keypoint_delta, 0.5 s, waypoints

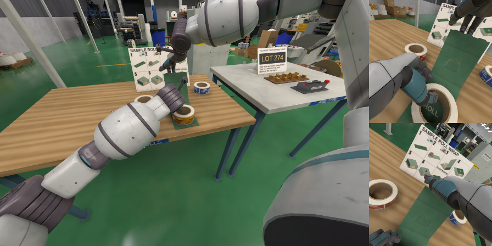R -61 280 693, -1 100 0, -26 0 97, 0, tips 83 118 98, 33 100 129, 7 105 137. L -53 382 571, 39 75 53, 85 -8 -52, 46, tips 22 -25 153, 30 -91 154, 6 -91 154. Camera 436, 0 66 76, 100 0 0

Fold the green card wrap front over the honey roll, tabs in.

R530458430487497477487500477i500500500m500500500 L455458498509497486532486502t500499500i500500500m500500500
